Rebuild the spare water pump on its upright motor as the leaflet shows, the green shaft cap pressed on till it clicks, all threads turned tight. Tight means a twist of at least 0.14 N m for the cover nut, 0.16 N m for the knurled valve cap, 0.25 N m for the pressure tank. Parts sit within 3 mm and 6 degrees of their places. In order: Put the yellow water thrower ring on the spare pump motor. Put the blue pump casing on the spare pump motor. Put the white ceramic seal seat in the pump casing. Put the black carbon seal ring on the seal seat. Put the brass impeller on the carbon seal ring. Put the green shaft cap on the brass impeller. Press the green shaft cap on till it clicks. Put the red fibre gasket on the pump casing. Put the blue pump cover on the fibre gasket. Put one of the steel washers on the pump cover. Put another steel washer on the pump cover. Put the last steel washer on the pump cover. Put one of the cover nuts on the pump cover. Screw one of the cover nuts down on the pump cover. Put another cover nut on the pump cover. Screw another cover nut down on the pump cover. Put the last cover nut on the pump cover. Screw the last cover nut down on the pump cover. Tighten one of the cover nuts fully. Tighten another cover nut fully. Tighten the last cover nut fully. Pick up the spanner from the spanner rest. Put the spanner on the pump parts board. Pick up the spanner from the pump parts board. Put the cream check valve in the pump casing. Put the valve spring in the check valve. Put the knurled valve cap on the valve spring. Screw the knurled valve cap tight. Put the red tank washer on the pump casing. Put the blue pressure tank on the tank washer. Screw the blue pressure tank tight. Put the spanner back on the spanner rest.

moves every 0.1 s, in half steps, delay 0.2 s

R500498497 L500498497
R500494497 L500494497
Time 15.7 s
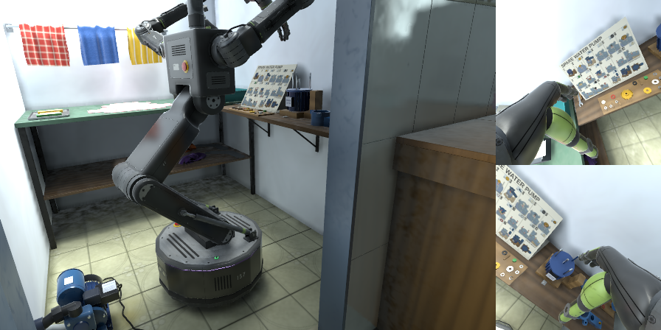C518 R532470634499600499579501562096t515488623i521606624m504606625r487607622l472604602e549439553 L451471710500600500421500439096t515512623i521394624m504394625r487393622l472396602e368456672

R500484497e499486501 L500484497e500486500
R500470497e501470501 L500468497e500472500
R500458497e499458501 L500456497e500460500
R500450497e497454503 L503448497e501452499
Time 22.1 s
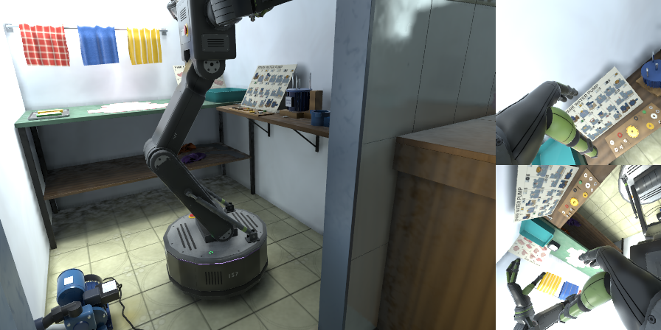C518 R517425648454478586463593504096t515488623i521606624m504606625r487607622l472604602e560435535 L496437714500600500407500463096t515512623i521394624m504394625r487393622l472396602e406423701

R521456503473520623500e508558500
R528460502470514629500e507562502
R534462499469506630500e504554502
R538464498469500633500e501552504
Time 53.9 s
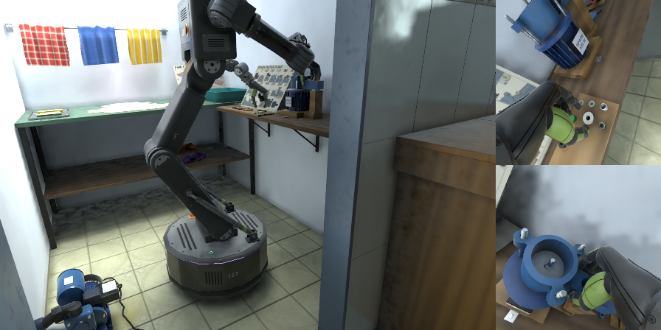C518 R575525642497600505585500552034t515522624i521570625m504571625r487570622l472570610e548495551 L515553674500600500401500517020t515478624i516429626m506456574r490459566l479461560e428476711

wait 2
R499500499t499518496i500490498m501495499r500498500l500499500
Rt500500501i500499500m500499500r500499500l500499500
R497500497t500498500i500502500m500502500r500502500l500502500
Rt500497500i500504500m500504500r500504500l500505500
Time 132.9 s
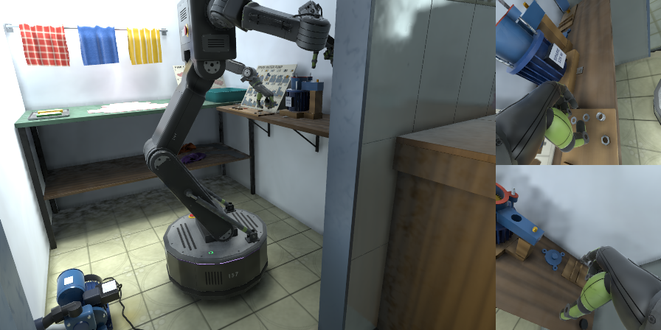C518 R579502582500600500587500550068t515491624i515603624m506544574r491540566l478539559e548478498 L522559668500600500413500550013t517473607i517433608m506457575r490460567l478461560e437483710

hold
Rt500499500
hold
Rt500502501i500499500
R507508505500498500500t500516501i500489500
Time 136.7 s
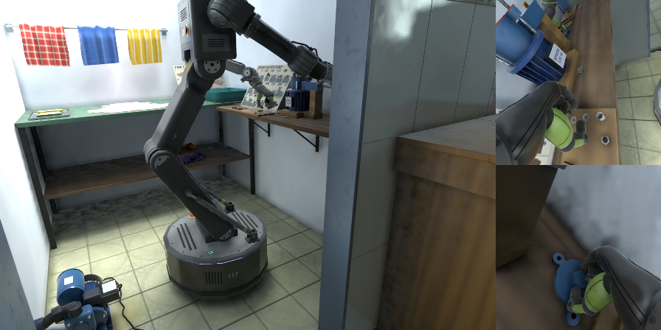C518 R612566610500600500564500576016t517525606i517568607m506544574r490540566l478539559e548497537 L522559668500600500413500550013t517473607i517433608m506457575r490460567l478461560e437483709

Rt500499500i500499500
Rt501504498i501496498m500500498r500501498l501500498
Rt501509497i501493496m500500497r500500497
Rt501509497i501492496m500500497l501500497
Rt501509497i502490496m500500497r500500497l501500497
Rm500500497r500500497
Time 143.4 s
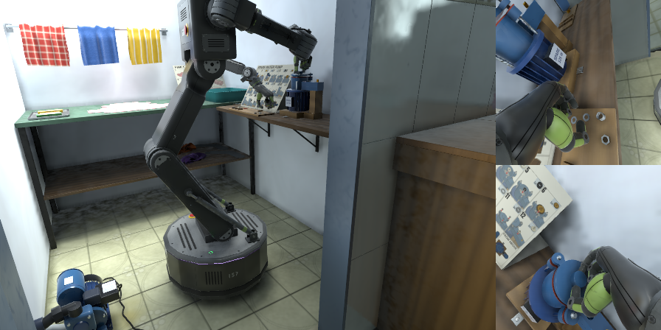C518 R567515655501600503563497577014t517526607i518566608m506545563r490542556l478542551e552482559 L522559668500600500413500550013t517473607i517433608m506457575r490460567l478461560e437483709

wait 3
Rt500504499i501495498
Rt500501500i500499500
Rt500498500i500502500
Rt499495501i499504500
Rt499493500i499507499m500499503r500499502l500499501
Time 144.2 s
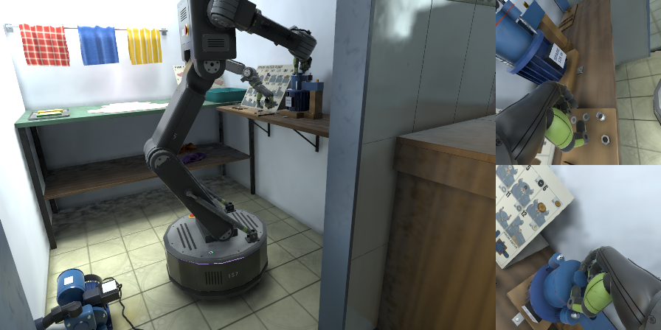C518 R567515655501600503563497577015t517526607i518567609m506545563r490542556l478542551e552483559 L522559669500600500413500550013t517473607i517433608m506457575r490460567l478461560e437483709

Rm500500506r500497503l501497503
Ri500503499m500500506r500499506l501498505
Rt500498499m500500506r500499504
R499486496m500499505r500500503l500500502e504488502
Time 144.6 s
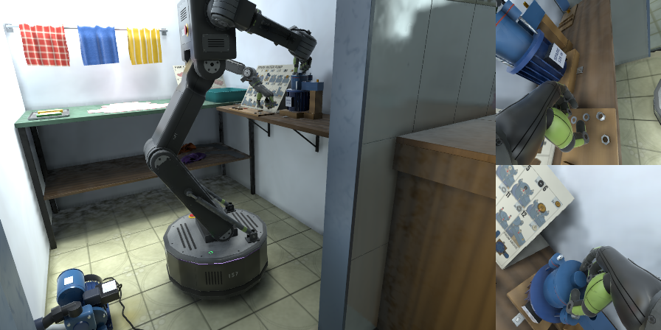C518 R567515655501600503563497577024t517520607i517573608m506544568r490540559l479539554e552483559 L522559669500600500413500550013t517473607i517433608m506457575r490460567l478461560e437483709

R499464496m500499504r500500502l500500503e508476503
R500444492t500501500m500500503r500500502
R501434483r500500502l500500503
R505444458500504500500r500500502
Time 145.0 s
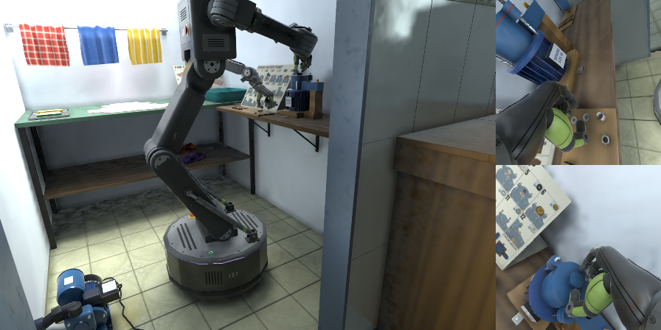C518 R567509654501600503564497577024t517519606i517573607m506543573r490540563l479539557e553479559 L522559668500600500413500550013t517473607i517433608m506457575r490460567l478461560e438482709

R511464423500512500500r500500502
R519482389499516501500
R523490370499518501500r500500501l501500501
R523492361499520501500e509504387
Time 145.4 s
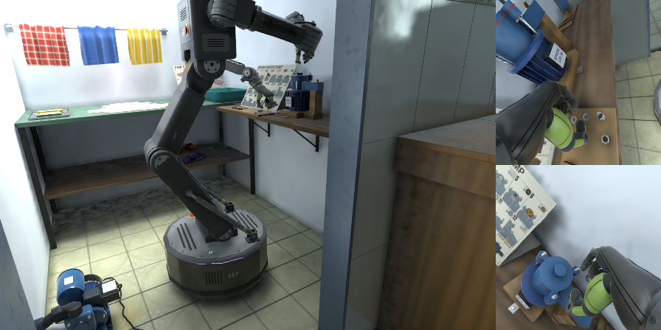C518 R570501640502600503569497573023t517521606i517573607m506544574r490540565l478539559e557477548 L522559669500600500413500550013t517473607i517433608m506457575r490460567l478461560e438482709

R522492362497520503500e502498385
R522492362497520503500e492496386
R522492362497520503500e484492386
R521494371497520503500
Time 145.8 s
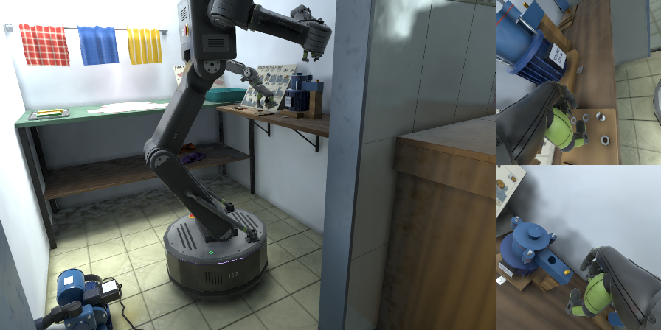C518 R575499611501600502579498562023t517521606i517573607m506544574r490540566l479539560e557478523 L522558668500600500413500550013t517473607i517433608m506457575r490460567l478461560e437482709

R518494388499516501500
R513496413499512501500
R511496437499508501500
R505498463499506501500
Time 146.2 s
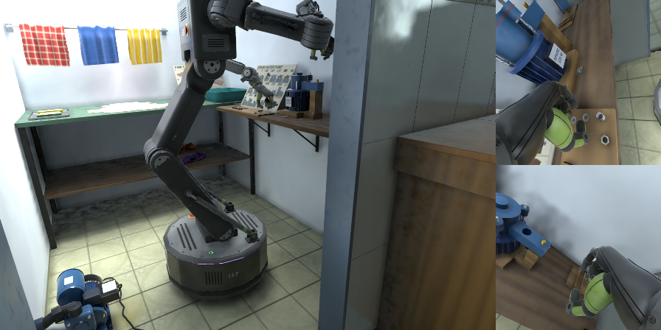C518 R578498587501600500585499552023t517521606i517573607m506544574r490540566l479539560e551476502 L522558668500600500413500550013t517473607i517433608m506457575r490460567l478461560e437483709

R502496485
hold
hold
hold
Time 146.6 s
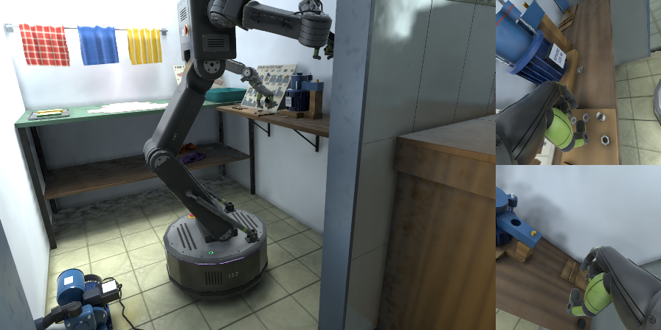C518 R579498582500600500587500550023t517521606i517573607m506544574r490540566l479539560e550475498 L522559668500600500413500550013t517473607i517433608m506457575r490460567l478461560e438483709

hold
L497516500
L497534503
L499534501
L499524499
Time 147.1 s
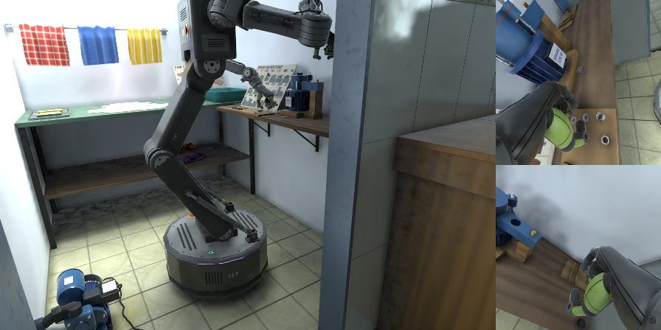C518 R579498582500600500587500550023t517521606i517573607m506544574r490540566l479539560e550475499 L522561668500600500413500550013t517473607i517433608m506457575r490460567l478461560e438484709

L497512497
L497502500
Lt500495500i500504501
Lt501495500
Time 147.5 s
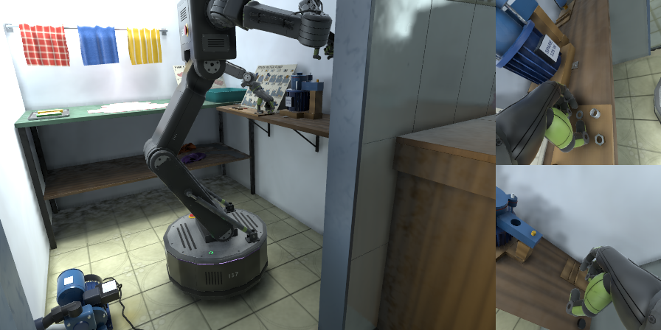C518 R579498582500600500587500550023t517521606i517573607m506544574r490540566l479539560e550475499 L523565669500600500413500550013t517473607i517433607m506457575r490460567l478461560e439486708

hold
Li501505501
Lt500499500
Lt500499500i501505501
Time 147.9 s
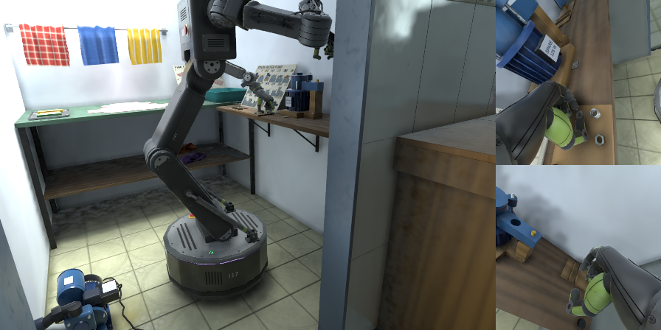C518 R579498582500600500587500550023t517521606i517573607m506544574r490540566l479539560e550475499 L523565669500600500413500550007t518469607i518436607m506457575r490460567l478461560e439486708

Lt500498500i500505500
Lt500497500i500505500
Lt500497500i500505500
Lt500499498i500502499m500500499r500500499l500500499
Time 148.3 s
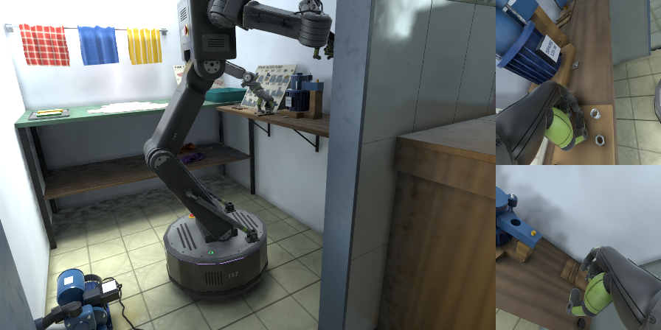C518 R579498582500600500587500550023t517521606i517573607m506544574r490540566l479539560e550475499 L523565668500600500413500550003t518467607i518442608m506457575r490460567l478461560e439486708

Lm500500497r500500497l501500497
Lt500498498
Lt500497499i500503499m500500497r500500497
Lm500500497r500500497l500499498
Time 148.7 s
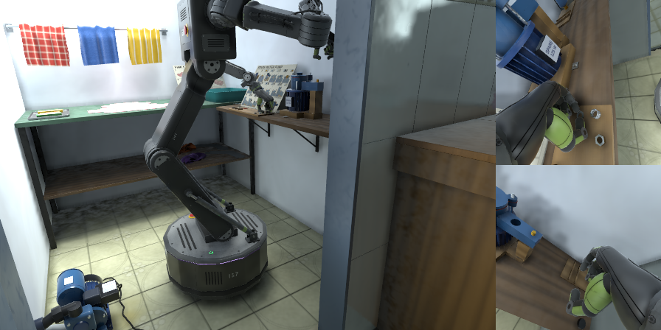C518 R579498582500600500587500550023t517521606i517573607m506544574r490540566l479539560e550475499 L523565669500600500413500550003t518467606i518442608m507457573r490460565l479461558e439486708

hold
hold
L497494500
L497486500
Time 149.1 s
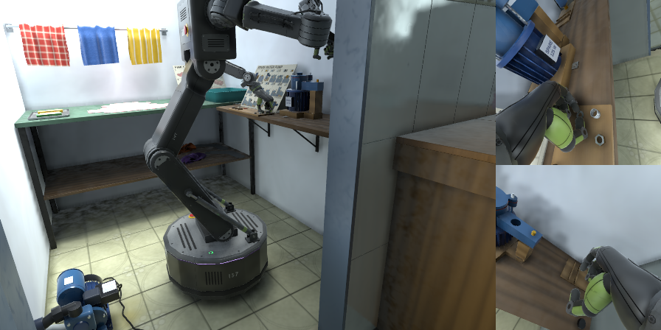C518 R579498582500600500587500550023t517521606i517573607m506544574r490540566l479539560e550475499 L523565669500600500413500550003t518467607i518442608m507457569r490460562l479460556e439486708

L499474501
L497470500
L499478499m500499499r500499499l500500499
L499490499
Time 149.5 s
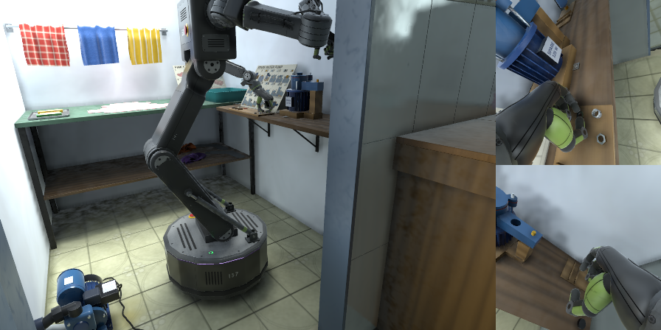C518 R579498583500600500587500550023t517521606i517573607m506544574r490540566l479539560e550475499 L522562669500600500413500550003t518467607i518442608m507457569r490460561l479460556e438484709

hold
hold
L499478499
L500456500
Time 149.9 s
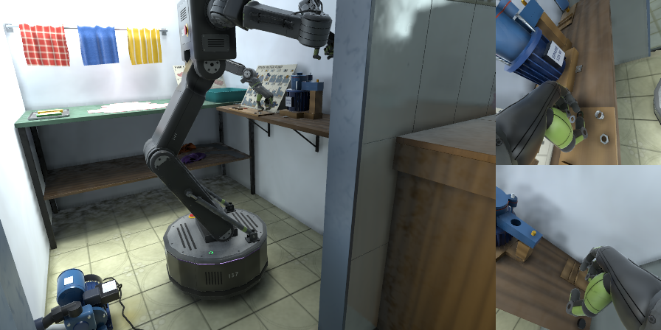C518 R579498582500600500587500550023t517521606i517573607m506544574r490540566l479539560e550475499 L522560669500600500413500550003t518467607i518442608m507456568r490459561l478460555e438483709

L508436503500492500500
L515422508500482500500
L523402514500472500500
L532386517500464500500
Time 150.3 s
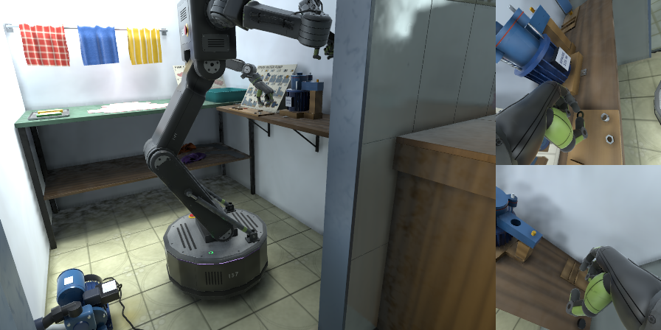C518 R579498582500600500587500550023t517521606i517573607m506544574r490540566l479539560e550475499 L524550669500600500411500547003t518467607i518442608m507456568r490459561l478460555e436479711

L542378516500458500500
L549378513500456500500e541484507
L559382509500448500500e566492502
L566390502500442500500
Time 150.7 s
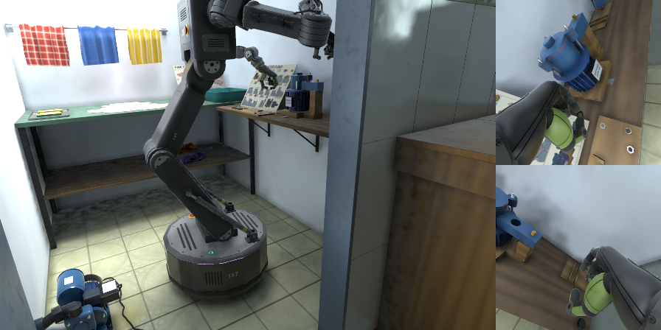C518 R579498582500600500587500550023t517521606i517573607m506544574r490540566l479539560e550475499 L531526673500600500402500521003t518467607i518442608m507456568r490459561l478460555e440474712

L571412493500444500500
L572436487500452500500
L569470476501466501500
L564500467503480500500
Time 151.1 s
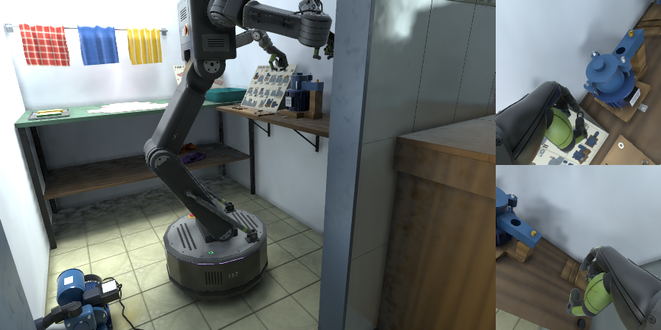C518 R579498583500600500587500550023t517521606i517573607m506544574r490540566l479539560e550475499 L546506674500600499402500481003t518467607i518442608m507456568r490459561l478460555e461475710

L551516470501490499500
L535516479501494499500
L515510489
L503502497500498500500
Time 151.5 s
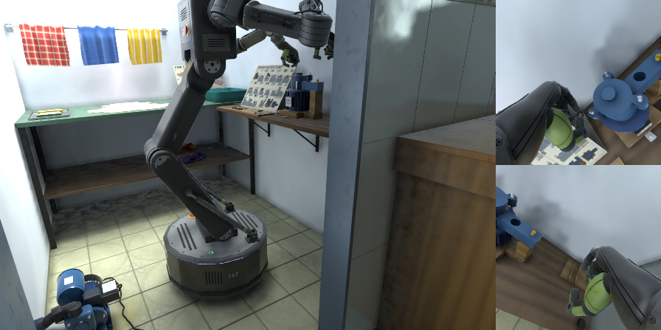C518 R580498582500600500587500550023t517521606i517573607m506544574r490540566l479539560e550475499 L559506668500600500405500467003t518467607i518442608m507456568r490459561l478460555e475478703

L497500500
hold
hold
hold
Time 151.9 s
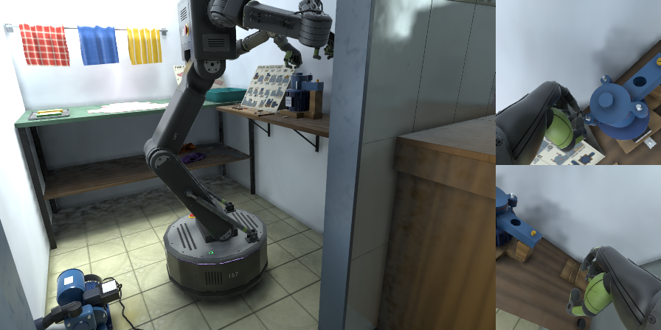C518 R579498582500600500587500550023t517521606i517573607m506544574r490540566l479539560e550475498 L560507667500600500406500466003t518467607i518442608m507456568r490459561l478460555e476478703

hold
L497500500
R497498500
L497498500
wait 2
L497506500
L497514500
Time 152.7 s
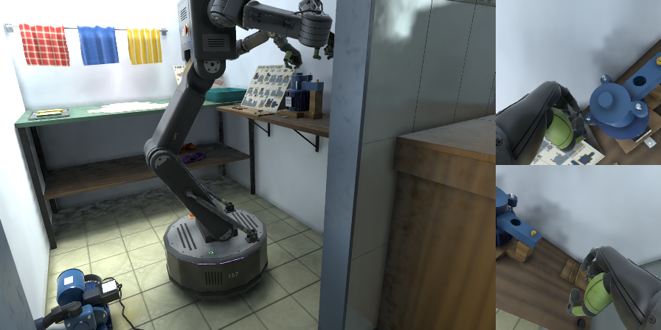C518 R579498582500600500587500550023t517521606i517573607m506544574r490540566l479539560e550475498 L560507667499600500406500466003t518467607i518442608m507456568r490459561l478460555e476478703

L496518498
L497514500
L497508500
hold
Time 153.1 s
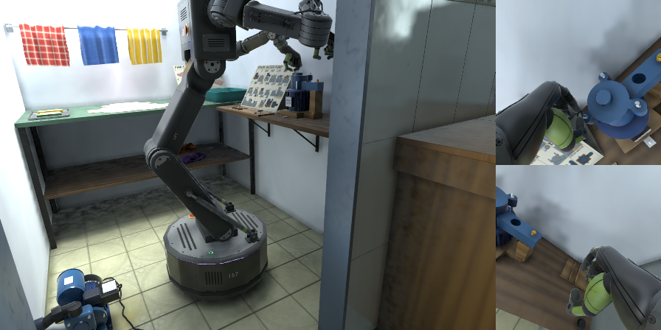C518 R579498582500600500587500550023t517521606i517573607m506544574r490540566l479539560e550475499 L560510667499600500406499466003t518467607i518442608m507456568r490459561l478460555e475480703

L499498499
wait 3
L499502499
L499508499
L499514499
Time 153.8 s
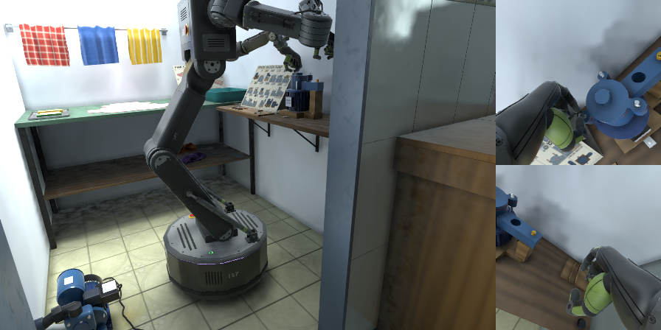C518 R579498582500600500587500550023t517521606i517573607m506544574r490540566l479539560e550475499 L560511667500600500406500466003t518467607i518442608m507456568r490459561l478460555e475480702

L497514500
L497508500
L499502501
hold
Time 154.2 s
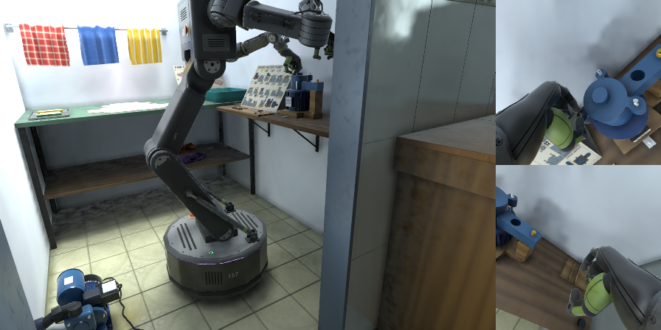C518 R579498582500600500587500550023t517521606i517573607m506544574r490540566l479539560e550475499 L560514667499600500406499466003t518467607i518442608m507456568r490459561l478460555e474482702

hold
Lt499498499
Lt500499500i500501500
Lt500501500i500499500
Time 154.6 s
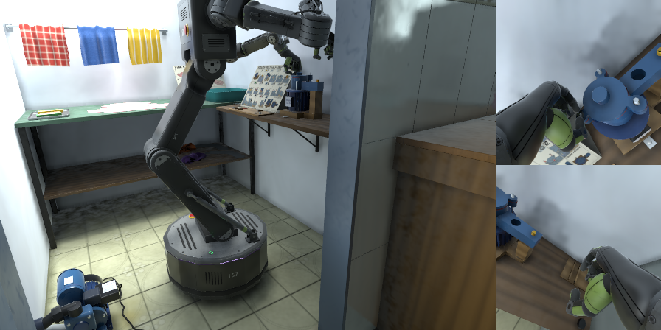C518 R579498582500600500587500550023t517521606i517573607m506544574r490540566l479539560e550475498 L560514667499600500406500466003t518467607i518442608m507456568r490459561l478460555e474482702

Lt501504501i500497500
Lt500506501i499494500
Lt500504500i499493500m500500502r500500502l500500502
Lm500501504
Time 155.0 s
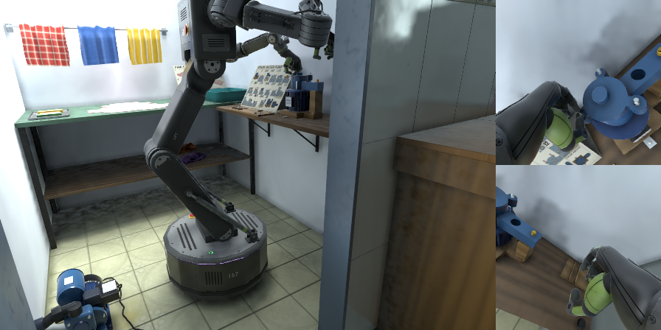C518 R579498582500600500587500550023t517521606i517573607m506544574r490540566l479539560e550475498 L560514667499600500406500466006t518469607i518441608m507456568r490459561l478460555e474482702

Lt500500499m500501505r500500503
Ll500500502
Lr500500502
Lr500500502
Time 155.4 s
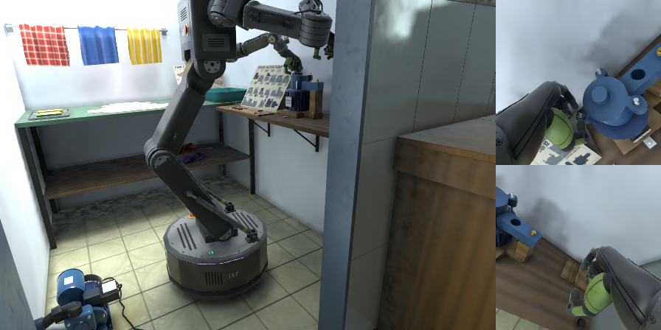C518 R579498582500600500587500550023t517521606i517573607m506544574r490540566l479539560e550475498 L560514667499600500406500466012t518472607i517434608m507457573r490459563l478460557e474482702

Lm500500501l501500501
hold
L499494499r500501501
L499476499l500501501
L494456500t500501499i500498499
L477448510e491472516
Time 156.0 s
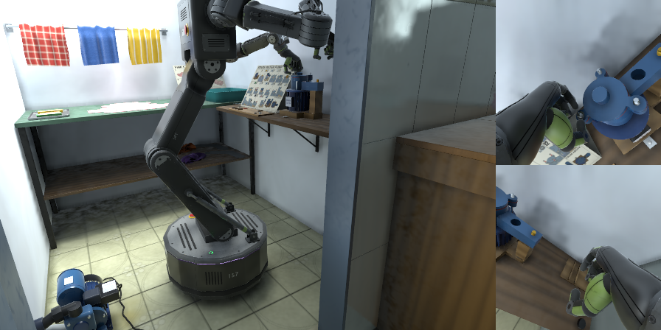C518 R579498582500600500587500550023t517521606i517573607m506544574r490540566l479539560e550475498 L560513667499600500406499466012t518472607i517434608m507457574r490460566l479460559e475481702

L455456522
L425482533
L403514536
L402558526500500500500
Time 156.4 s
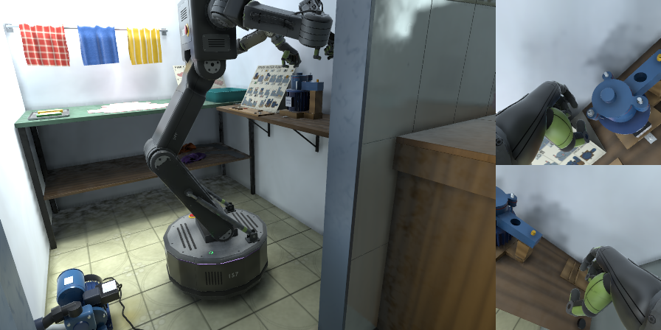C518 R580498582500600500587500550023t517521606i517573607m506544574r490540566l479539560e550475498 L554504670500600500406500466013t518473606i517432607m507457574r490460566l478461559e468476707

L413592511
L432616502500500500500
L449626500
L468628497e467530490
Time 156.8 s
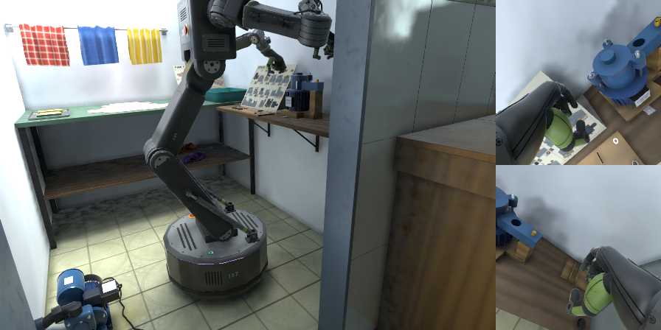C518 R579498583500600500587500550023t517521606i517573607m506544574r490540566l479539560e550475499 L534519675500600500406500466013t518473606i517432607m507457574r490460566l478461559e446479711

L482620498
L490600495
L495582497
L496562498
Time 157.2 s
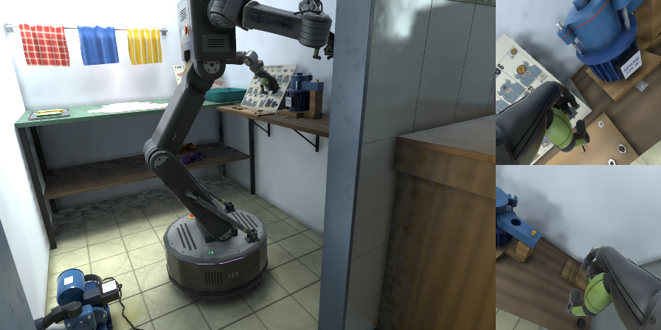C518 R579498582500600500587500550023t517521606i517573607m506544574r490540566l479539560e550475499 L528545674500600500406500466013t518473606i517432607m507457574r490460566l478461559e441486708

L497546500
L499524499
hold
hold
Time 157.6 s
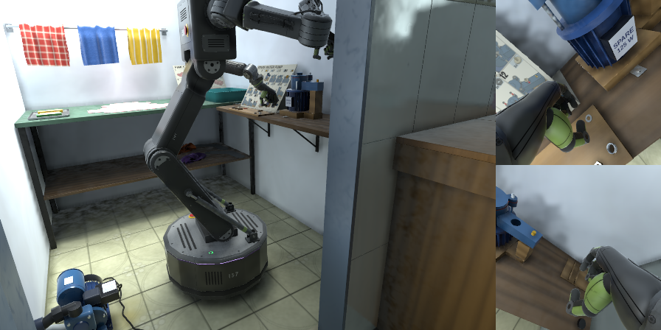C518 R579498582500600500587500550023t517521606i517573607m506544574r490540566l479539560e550475499 L528558674500600500406500466013t518473606i517432607m507457574r490460566l478461559e441491706

L499498499
L499502499
L497518500
L496532498
L496532498
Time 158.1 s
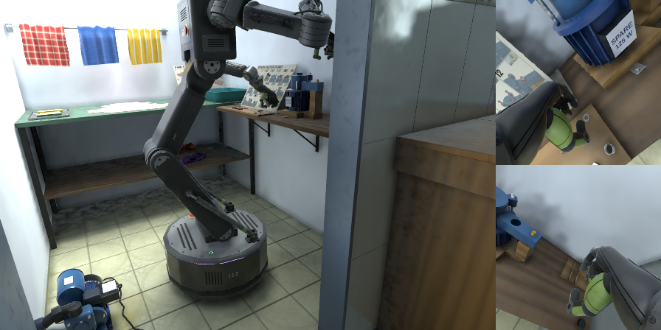C518 R579498582500600500587500550023t517521606i517573607m506544574r490540566l479539560e550475499 L528559674500600500406500466013t518473606i517432607m507457574r490460566l478461559e441491705

L497524500501498499500
L499512501
hold
hold
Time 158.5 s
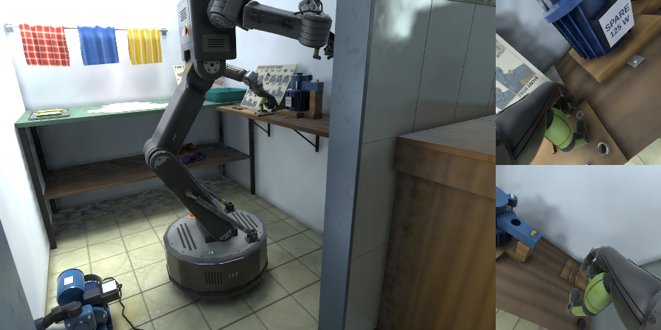C518 R579498582500600500587500550023t517521606i517573607m506544574r490540566l479539560e550475499 L528565674501600500406501465013t518473606i517433607m507457574r490460566l478461559e441494704

Lt500496501i500504501
hold
hold
Lt500497500i500504501
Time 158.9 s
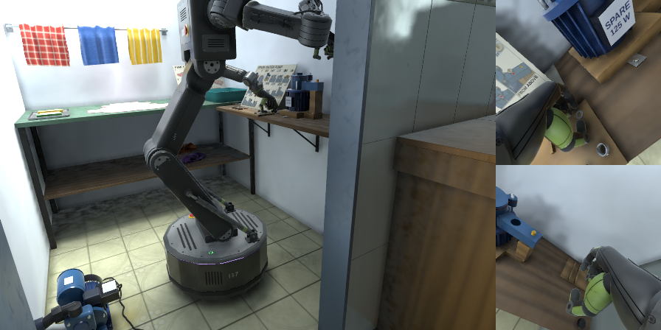C518 R579498582500600500587500550023t517521606i517573607m506544574r490540566l479539560e550475499 L528565674501600500406501465010t518471606i518435607m507457574r490460566l478461559e441494704

Li500504501
Lt500498500i501504501
Lt500498500i501505500
Lt500497500
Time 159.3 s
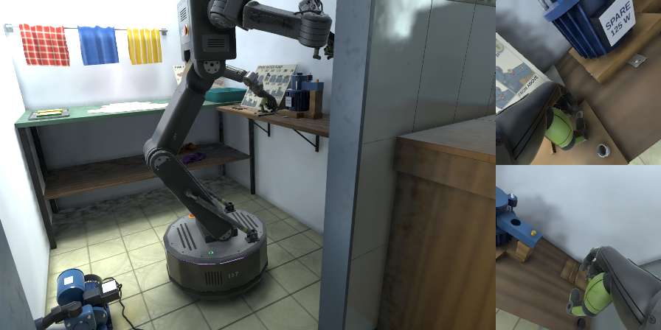C518 R579498582500600500587500550023t517521606i517573607m506544574r490540566l479539560e550475499 L528565674501600500406501465005t518468606i518439608m507457574r490460566l478461559e441494704

Lt500497500i500505500
Lt500500499i500501500
Lt500500499i500502499m500500498r500499498l501499498
Lt500498499i500503499m500500497r500500497
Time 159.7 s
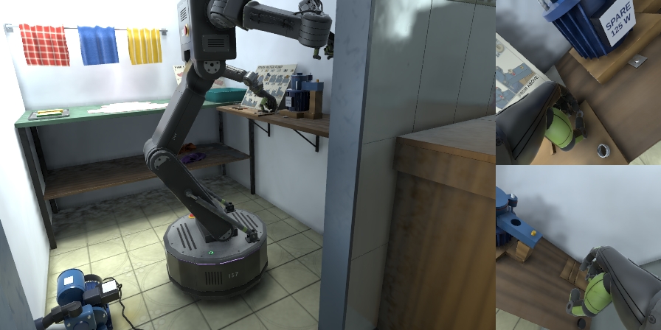C518 R579498582500600500587500550023t517521606i517573607m506544574r490540566l479539560e550475499 L528565674501600500406501465003t517467607i518442608m507457574r490460566l478461559e441494704

Lm500500497l501500497
Lm500500497r500500497l500500498
Lm500500497l500500498
L496502498
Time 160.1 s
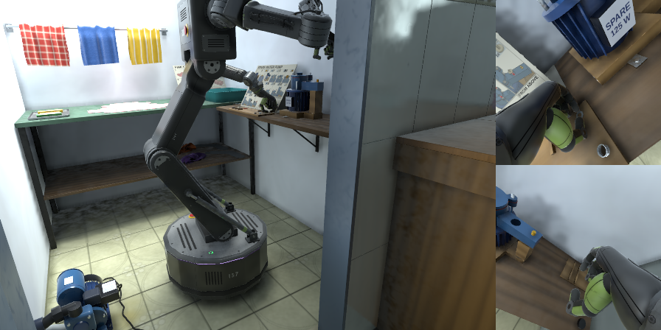C518 R579498582500600500587500550023t517521606i517573607m506544574r490540566l479539560e550475499 L528565674501600500406501465003t517467607i518442608m507457571r490460563l479461557e441494704

L496494498
L496486498r500499499
L497474500
L500470500e504482510
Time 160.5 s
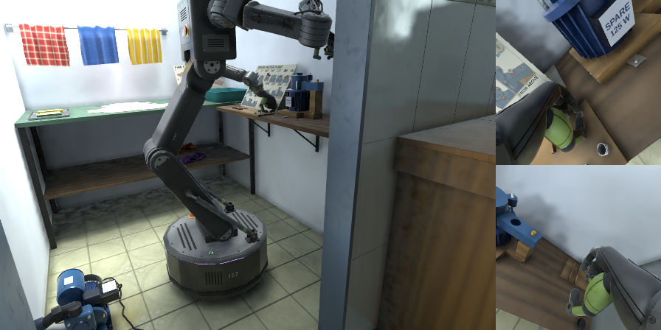C518 R579498582500600500587500550023t517521606i517573607m506544574r490540566l479539560e550475499 L528564674500600500406501465003t517467607i518442608m507457569r490460562l479460555e441494704

L499478499
hold
L499498499
hold
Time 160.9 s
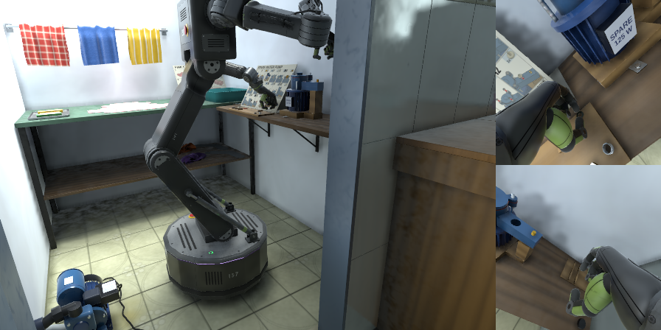C518 R579498582500600500587500550023t517521606i517573607m506544574r490540566l479539560e550475499 L528560674500600500406500465003t517467607i518442608m507457569r490459561l479460555e441491706

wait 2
L499478499
L499456499
L501436501
L504424502500496500500
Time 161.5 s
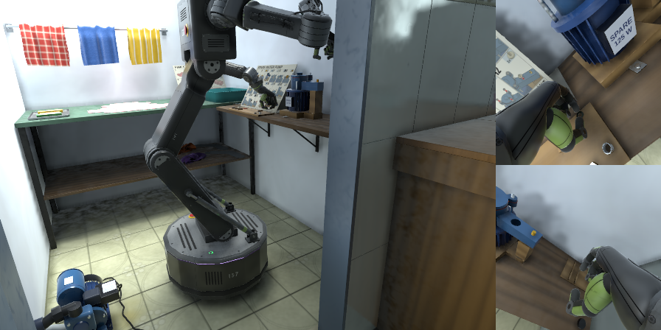C518 R579498582500600500587500550023t517521606i517573607m506544574r490540566l479539560e550475499 L528557674500600500406501465003t517467607i518442608m507457569r490459561l479460555e441490706

L507404502499494501500
L510386499499494501500
L519378485500492500500
L529380469500490500500e566484502
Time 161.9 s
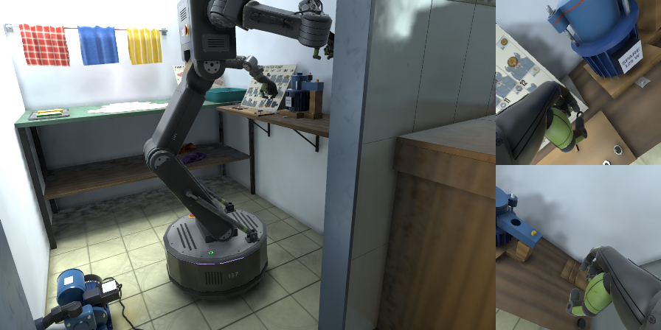C518 R579498582500600500587500550023t517521606i517573607m506544574r490540566l479539560e550475499 L529540675500600500407500462003t517467607i518442608m507457569r490459561l479460555e442483709

L541390450501490501500
L550404433501492501500
L555418421499492501500
L558430421500492500500
